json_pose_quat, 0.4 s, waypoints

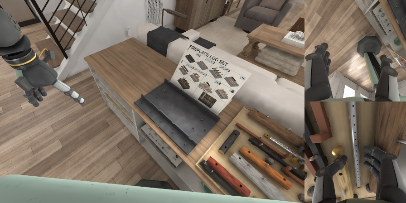R 364 -736 42, 6 -5 -100, 73 -68 8, 42, tips 0 -30 145, 23 29 146, 0 30 146, -23 30 146. L 376 343 382, 0 0 -100, 0 -100 0, 126, tips 0 76 145, 23 -74 147, 0 -74 147, -23 -74 147. Base. Camera 127 6 731, 60 5 -80, 8 -100 0
{"right": {"position": [0.364, -0.736, 0.042], "rotation": [0.034, 0.918, 0.396, 0.016], "gripper": 0.042, "thumb": [0.000, -0.030, 0.145], "index": [0.023, 0.029, 0.146], "middle": [0.000, 0.030, 0.146], "ring": [-0.023, 0.030, 0.146]}, "left": {"position": [0.376, 0.343, 0.382], "rotation": [0.000, 1.000, 0.000, -0.001], "gripper": 0.126, "thumb": [0.000, 0.076, 0.145], "index": [0.023, -0.074, 0.147], "middle": [0.000, -0.074, 0.147], "ring": [-0.023, -0.074, 0.147]}, "base": [0.000, 0.000, 0.000]}

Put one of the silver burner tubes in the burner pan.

{"right": {"position": [0.365, -0.736, 0.040], "rotation": [0.031, 0.917, 0.397, 0.016], "gripper": 0.043, "middle": [0.000, 0.031, 0.148], "ring": [-0.023, 0.034, 0.147]}, "left": {"position": [0.376, 0.342, 0.382]}}
